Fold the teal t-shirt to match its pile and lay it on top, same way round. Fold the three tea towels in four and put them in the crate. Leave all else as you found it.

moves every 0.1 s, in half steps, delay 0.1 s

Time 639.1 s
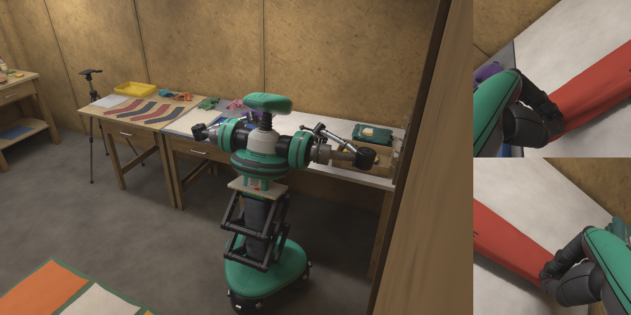C532 R608770719501598518541483590000t515539624i522549625m504550625r488547622l472549609e645736616 L530770759514598511450517415000t515461625i520448626m505450624r488453621l472451610e428748730

R501440504504500499500e501482510 L501440504503500497500
R503438506e503480508 L503440503503500497500
R501440504504500499500 L503440506504500499500
R503440506504500499500 L503440506504500499500
R503444506504500499500 L503442506504500499500
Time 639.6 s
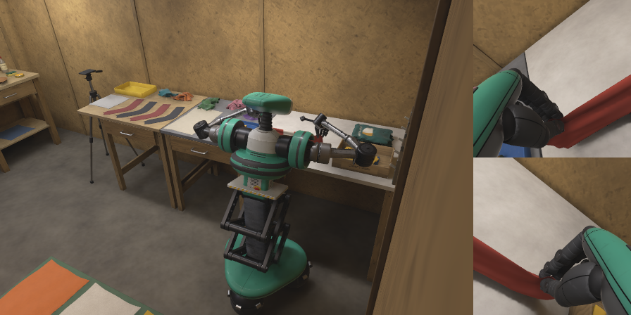C532 R609755720502598521541480589000t515539624i522549625m504550625r488547622l472549609e645732619 L531755760516598514450520415000t515461625i520448626m505450624r488453621l472451610e433746734

R503450506503500497500 L503452506
R501464504 L503464506503500497500
R500480503 L501480501
L500492500
hold
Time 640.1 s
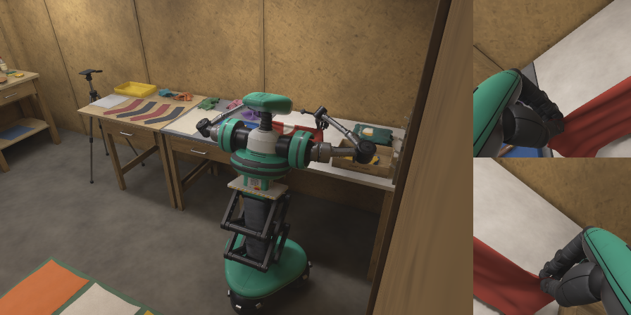C532 R609746721503597523541478589000t515539624i522549625m504550625r488547622l472549609e646731622 L532745761518597516451522416000t515461625i520448626m505450624r488453621l472451610e436745737

hold
hold
hold
hold
hold
